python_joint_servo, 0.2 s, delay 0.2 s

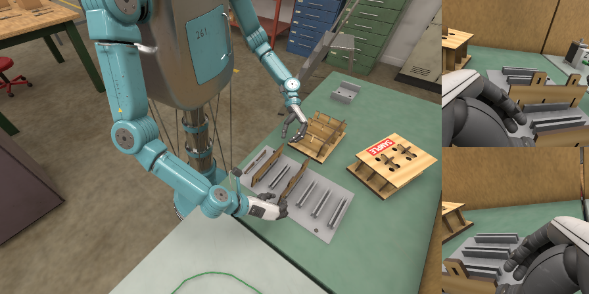R joints 11 25 -16 62 100 -34 -19, 486 -218 965, 14 81 -57, 99 -17 0, 17, tips 15 31 124, 21 62 125, 4 63 125. L joints 15 25 -41 71 101 -28 -16, 420 62 965, -14 -81 -57, -99 17 0, 17, tips 15 -31 124, 21 -63 126, 4 -63 125. Torso joints 554. Base. Camera 520 -585 1587, -36 56 -74, 85 52 -2
right.servo_j([0.199, 0.429, -0.272, 1.087, 1.741, -0.588, -0.338])
right.gripper.move(0.017)
right.move_thumb(0.015, 0.031, 0.124)
right.move_index(0.021, 0.062, 0.125)
right.move_middle(0.004, 0.063, 0.125)
left.servo_j([0.267, 0.428, -0.719, 1.241, 1.763, -0.483, -0.277])
left.gripper.move(0.017)
left.move_thumb(0.015, -0.031, 0.124)
left.move_index(0.021, -0.063, 0.126)
left.move_middle(0.004, -0.063, 0.125)
torso.move(0.554)
base.move(0.000, 0.000, 0.000)

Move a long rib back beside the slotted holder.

right.servo_j([0.227, 0.370, -0.264, 1.012, 1.752, -0.591, -0.419])
right.move_index(0.021, 0.063, 0.125)
left.servo_j([0.269, 0.372, -0.727, 1.190, 1.750, -0.464, -0.306])
left.move_thumb(0.015, -0.031, 0.125)
